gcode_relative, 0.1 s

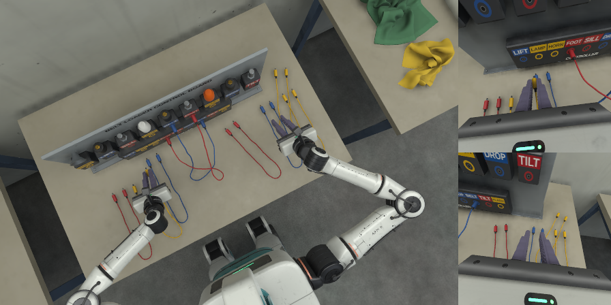R 528 -370 154, 71 0 -71, -1 -100 0, 25. L 586 168 86, 70 -2 -71, -3 -100 -1, 12. Base. Camera 389 -86 1284, 10 -6 -99, -46 -89 0

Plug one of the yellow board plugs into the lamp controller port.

T2 G91 G1 X11.6 Y-6.0 Z1.5 A0.0 B0.1 C0.4 S0.5
